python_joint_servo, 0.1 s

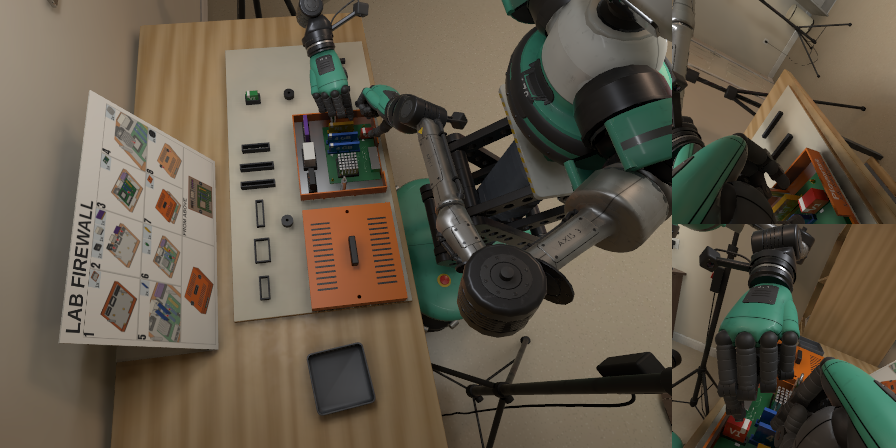R joints 89 58 -98 97 148 -60 -71, 418 -105 98, -30 36 -88, 5 93 36, 0, tips 22 44 81, 17 47 124, 6 43 75, -10 40 66, -22 39 60. L joints 97 34 -104 126 54 -39 11, 372 -83 92, 33 -8 -94, 1 100 -8, 17, tips 15 -24 124, 16 -69 125, 6 -44 74, -10 -40 66, -21 -39 59. Torso joints 233. Base. Camera 545 455 850, -8 -38 -92, -99 13 4
right.servo_j([1.545, 1.016, -1.709, 1.698, 2.577, -1.042, -1.241])
right.gripper.move(0.000)
right.move_thumb(0.022, 0.044, 0.081)
right.move_index(0.017, 0.047, 0.124)
right.move_middle(0.006, 0.043, 0.075)
right.move_ring(-0.010, 0.040, 0.066)
right.move_little(-0.022, 0.039, 0.060)
left.servo_j([1.693, 0.592, -1.810, 2.192, 0.935, -0.683, 0.199])
left.gripper.move(0.017)
left.move_thumb(0.015, -0.024, 0.124)
left.move_index(0.016, -0.069, 0.125)
left.move_middle(0.006, -0.044, 0.074)
left.move_ring(-0.010, -0.040, 0.066)
left.move_little(-0.021, -0.039, 0.059)
torso.move(0.233)
base.move(0.000, 0.000, 0.000)

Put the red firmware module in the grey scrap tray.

right.servo_j([1.543, 1.015, -1.709, 1.696, 2.578, -1.041, -1.243])
right.move_thumb(0.021, 0.044, 0.081)
right.move_index(0.017, 0.048, 0.125)
left.servo_j([1.683, 0.584, -1.807, 2.189, 0.918, -0.686, 0.208])
left.move_index(0.015, -0.069, 0.125)
left.move_ring(-0.010, -0.041, 0.066)
